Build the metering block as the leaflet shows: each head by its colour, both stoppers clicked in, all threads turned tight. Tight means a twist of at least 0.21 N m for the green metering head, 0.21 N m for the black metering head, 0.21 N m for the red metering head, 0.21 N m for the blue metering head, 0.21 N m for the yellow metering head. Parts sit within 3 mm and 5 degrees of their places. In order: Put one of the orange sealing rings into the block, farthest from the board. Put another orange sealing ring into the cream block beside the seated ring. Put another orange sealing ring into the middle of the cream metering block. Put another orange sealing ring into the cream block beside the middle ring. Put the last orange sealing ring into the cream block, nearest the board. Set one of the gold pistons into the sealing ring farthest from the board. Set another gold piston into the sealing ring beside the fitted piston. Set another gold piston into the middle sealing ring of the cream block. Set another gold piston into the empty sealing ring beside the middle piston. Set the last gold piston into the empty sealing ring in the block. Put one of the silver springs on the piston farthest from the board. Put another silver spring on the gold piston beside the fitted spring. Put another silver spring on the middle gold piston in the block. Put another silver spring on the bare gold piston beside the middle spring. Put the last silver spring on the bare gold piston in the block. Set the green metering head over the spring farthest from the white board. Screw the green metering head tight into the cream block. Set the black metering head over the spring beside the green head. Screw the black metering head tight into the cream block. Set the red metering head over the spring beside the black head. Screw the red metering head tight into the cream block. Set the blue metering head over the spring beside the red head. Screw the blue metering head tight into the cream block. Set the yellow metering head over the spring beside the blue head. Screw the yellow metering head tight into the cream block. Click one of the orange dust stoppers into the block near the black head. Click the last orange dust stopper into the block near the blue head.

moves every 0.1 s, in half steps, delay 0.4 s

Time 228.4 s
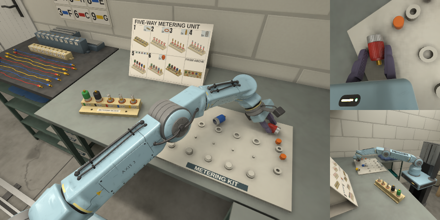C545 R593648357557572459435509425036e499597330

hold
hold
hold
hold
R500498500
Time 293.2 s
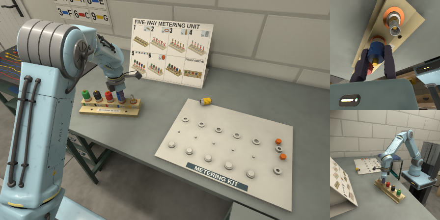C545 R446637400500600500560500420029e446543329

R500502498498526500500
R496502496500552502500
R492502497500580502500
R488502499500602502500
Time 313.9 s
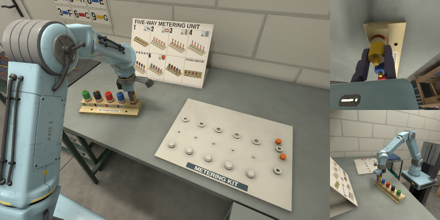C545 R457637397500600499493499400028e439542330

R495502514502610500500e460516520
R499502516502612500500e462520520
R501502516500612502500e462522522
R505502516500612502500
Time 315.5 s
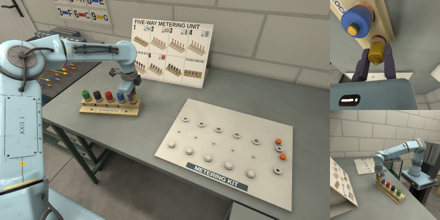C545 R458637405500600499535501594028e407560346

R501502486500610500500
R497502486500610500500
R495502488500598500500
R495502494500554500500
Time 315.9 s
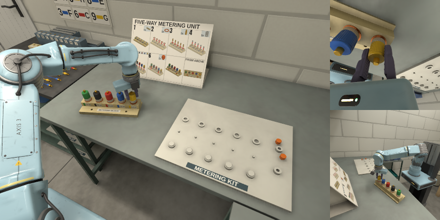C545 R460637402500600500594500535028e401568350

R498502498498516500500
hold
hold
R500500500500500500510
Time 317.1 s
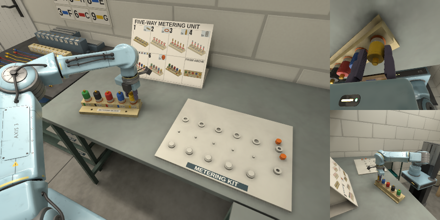C545 R461637399500600500586500450036e394578353

R496500518500386500500
R491500515500386500500
R489500513500388498500
R487500511500388498500
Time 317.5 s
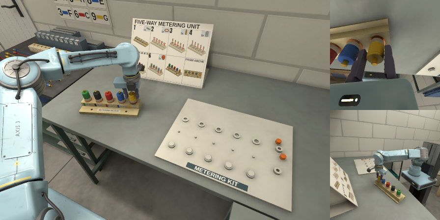C545 R461637401500600500600500505036e399572351

R483500508500388500500
R482498504500386500500e524468480
R482500500500386500500e522472480
R482500496500386500500e526470480
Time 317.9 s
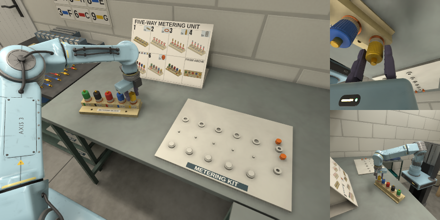C545 R460637405500600500561500579036e406563348

R485500491500388498500
R487500487500386498500
R489500487500386498500
R493500485500388500500
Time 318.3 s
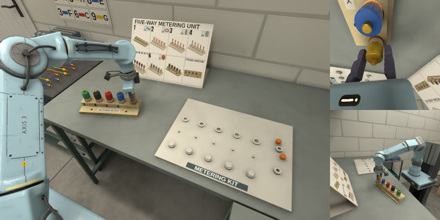C545 R456637406500600500478500598036e412555344

R494500482500386500500
R500500482500386498500e532478479
R504500482500386498500e530482481
R507500483500386498500
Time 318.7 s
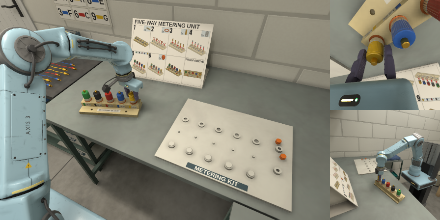C545 R453637403500600500412500547036e419548339

R513500485500386500500
R513500487500388500500
R515500491500388498500
R516498495500388498500
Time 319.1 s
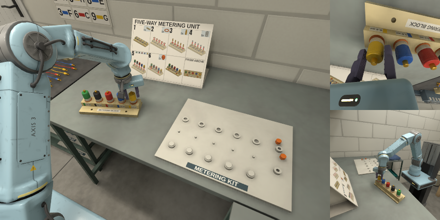C545 R453637399500600500407500462036e427544334

R518500498500392500500
R518500502500392500500e538506495
R517500507500392498500e534508497
R511500507500410498500e530508499
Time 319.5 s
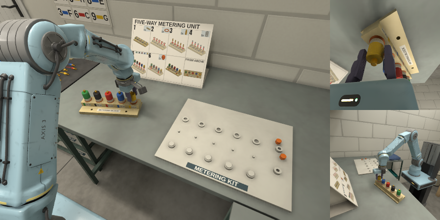C545 R456637397500600500469500405036e437541330

R509500507500432500500e526506500
R507500507500442500500
R507502505498444500500e530510499
R503502506498450500500e554516493
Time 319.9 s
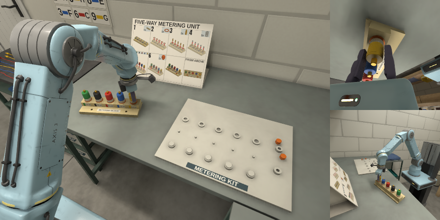C545 R459637397500600500550500413036e446542329

R501502506500460500500e575522489
R501500506500470500500e575526489
R500500504500478500500e559526491
R498500504500486500500e536518495
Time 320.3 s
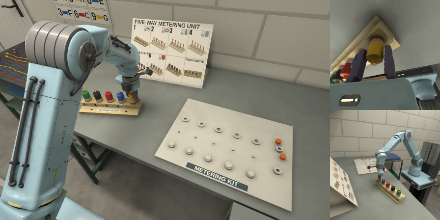C545 R461637399500600500585500447036e452544329

hold
hold
hold
hold
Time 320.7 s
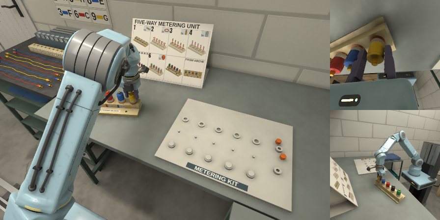C545 R461637400500600500595500469036e466549326

R500500500500500500483
hold
hold
hold
hold
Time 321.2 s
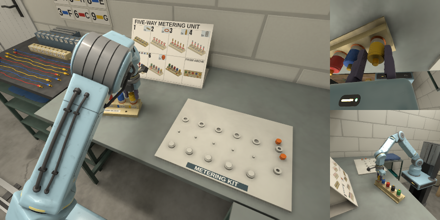C545 R461637400500600500596500472036e468550326

hold
R500500498500514500500
R498500496500540500500
R495500492500566500500
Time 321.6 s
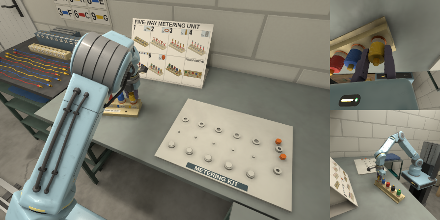C545 R461637400500600500596500472029e468550327

R493500493502588500500
R489500493502600502500
R487500493502602502500
R488500495502604502500
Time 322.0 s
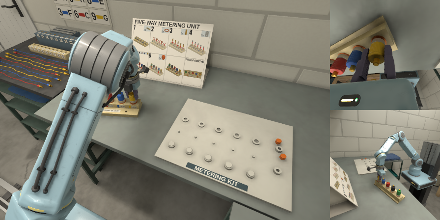C545 R460637400500600500591500459029e467549327

R486500499502606502500
R486500501502606502500
R486500505502610502500
R487500507502608502500
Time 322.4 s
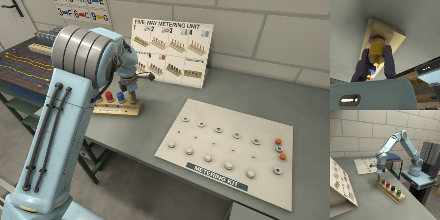C545 R459637398500600500550500413029e460545326

R489500509502608500500
R491500511502608500500
R493500515502610500500
R495500514502612500500
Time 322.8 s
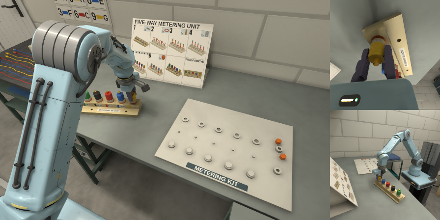C545 R456637398500600499461499408029e453543328

R499500516502612502500
R501500516502614502500
R505500516502616500500
R509500513500614500500
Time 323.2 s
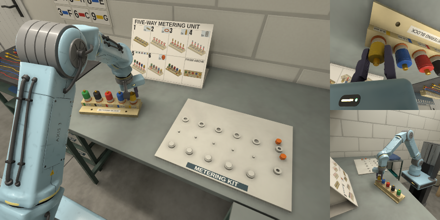C545 R454637400500600499406500467029e445543331

R511500511502614502500
R513500509502614502500
R514500505502614502500
R514500503502614502500
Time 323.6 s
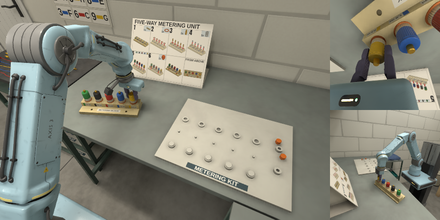C545 R454637403500600500414500550029e437544334

R514500499502614502500
R514500495502612502500
R513500493502614500500
R511500489500614500500
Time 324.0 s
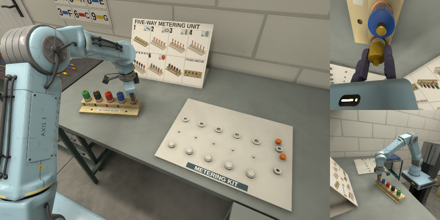C545 R456637405500600500482500598029e430547337

R509500487500614500500
R505500486500614500500
R503500486500614500500
R499500484500612500500
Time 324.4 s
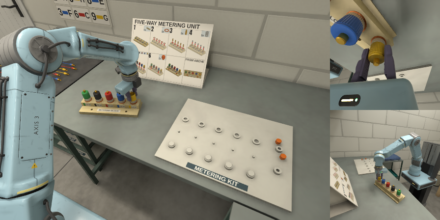C545 R459637404500600500556500583029e424549340

R497500486500614500500
R493500487500612502500
R493500493500576500500
R498500496500528500500
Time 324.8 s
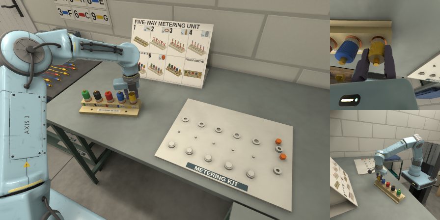C545 R461637401500600500600500500029e415552342

hold
hold
R500500500500500500510
R500500500500500500508
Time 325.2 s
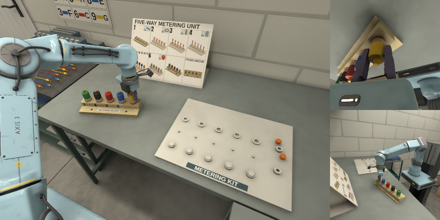C545 R460637399500600500573500432029e407557344

R504500498
R506500495500496500500
R506500499500476500500
R507500505500450500500
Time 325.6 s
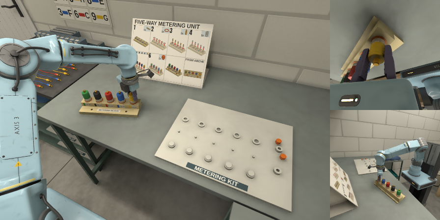C545 R460637399500600500571500430033e406557344

R507500511500420500500
R505500514500396500500
R503498516500388500500
R500498518500386498500
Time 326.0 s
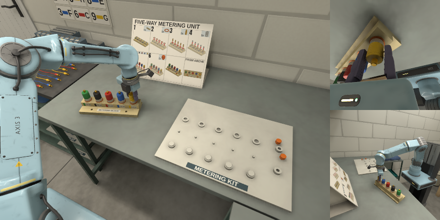C545 R461637399500600500580500440037e408556344

R496498518500386498500
R491500517500386500500
R489500513500386500500
R485500511500386500500
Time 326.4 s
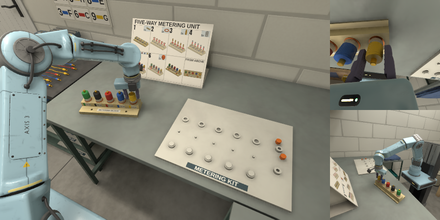C545 R462637402500600500599500514037e417552342

R483500508500388498500
R482500504500386498500
R482500500498386498500
R484500495498386498500
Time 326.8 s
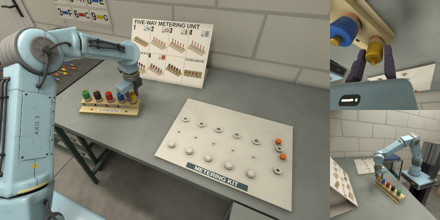C545 R459637405500600500553500585037e425550340

R483500491500388500500
R485500487500386500500
R491500487500386498500
R493500485500386498500
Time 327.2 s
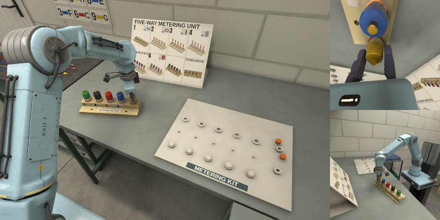C545 R456637406500600500479500598037e431547338

R496500482500386498500
R498500482498386498500
R502500482498386500500
R507502483500388500500
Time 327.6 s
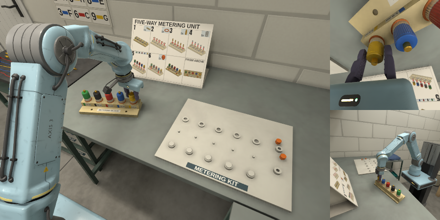C545 R453637403500600500407500537037e438544334

R511500485500388498500
R513500489500388498500
R515500493500390500500
R518500494500392500500
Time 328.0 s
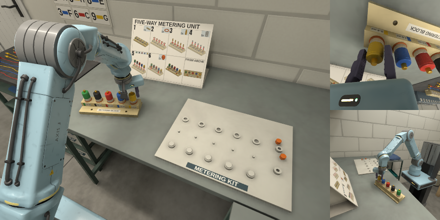C545 R453638399500600499412500453037e445543330

R516500497500392498500
R516500501500394498500
R516500505498396500500
R515502509498396500500
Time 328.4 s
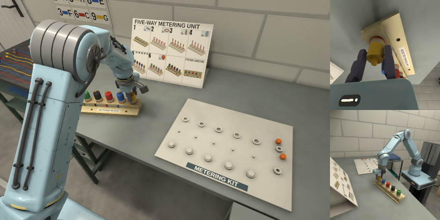C545 R456637397500600500476500403037e454543327

R511500509500410498500
R505500508500434498500
R501500508500456500500
R501500506500474500500
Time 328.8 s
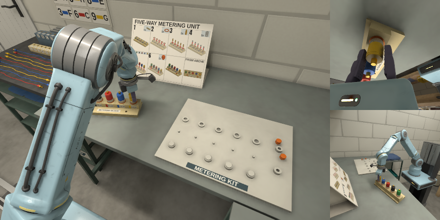C545 R460637397500600500554500416037e462545325

R502500502500486500500
R498500500500494500500
hold
hold
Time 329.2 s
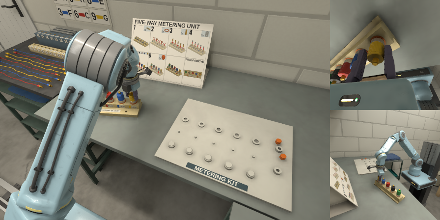C545 R460637399500600500584500446037e466548326

hold
R500500500500500500483
hold
hold
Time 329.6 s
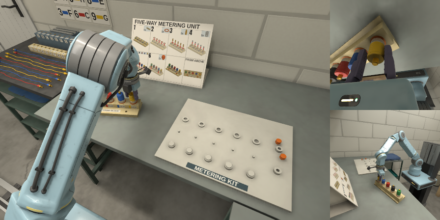C545 R460637399500600500588500452037e467548326

hold
hold
hold
R502500498500512500500
R498500496500538502500
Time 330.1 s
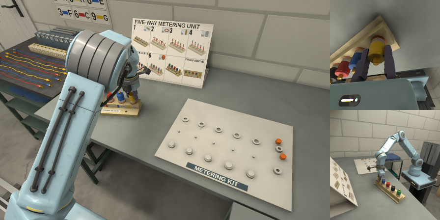C545 R460637399500600500588500452029e467548326

R493500495500564502500
R491500495500586502500
R490500495500600502500
R488500497500606502500
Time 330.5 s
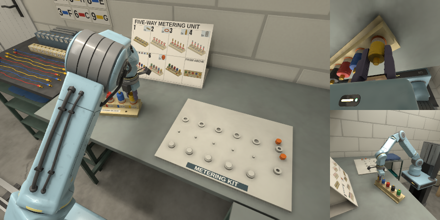C545 R460637399500600500584500446028e466548326

R486500499502606502500
R486500503502606500500
R486500505502608500500
R489500507502610502500
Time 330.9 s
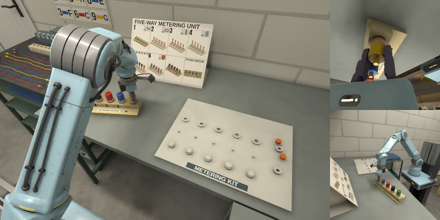C545 R458637398500600499532499405028e461546326

R489500511502610502500
R491500513502612500500
R493500515502612500500
R497500514502616500500
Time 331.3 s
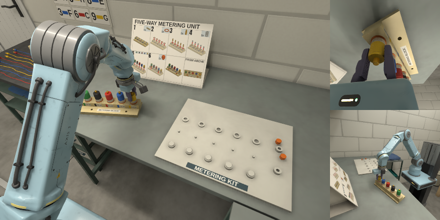C545 R455638398500600499452499412028e453543328

R499500516500614500500
R503500516500616500500
R507500513500616500500
R509500511500616502500
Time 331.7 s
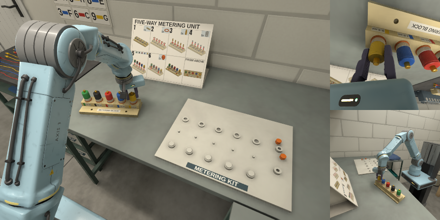C545 R454638400500600500405499469028e445543331

R511500509500614502500
R513500507500614502500
R514500505502616502500
R514500501502616502500
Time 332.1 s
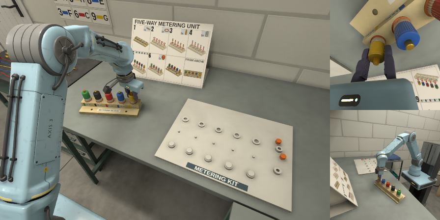C545 R454638403500600500422500562028e437545334

R514500497502614502500
R514500495502614502500
R511500493502616500500
R509502489502614500500
